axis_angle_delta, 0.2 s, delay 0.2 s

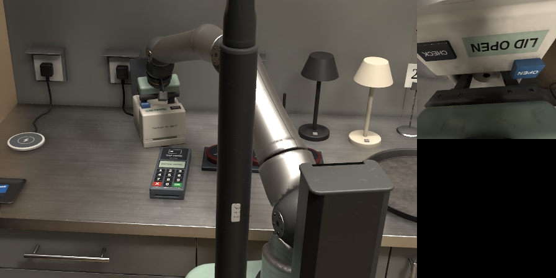R 754 239 58, 35 6 -93, -16 99 0, 63. Base. Camera -839 284 790, 88 -11 -46, -12 -99 1

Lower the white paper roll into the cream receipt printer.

position: 0.0 0.0 2.0; rotation: -0.88 -0.47 -0.03 0.1
base: 0.0 0.0 0.0
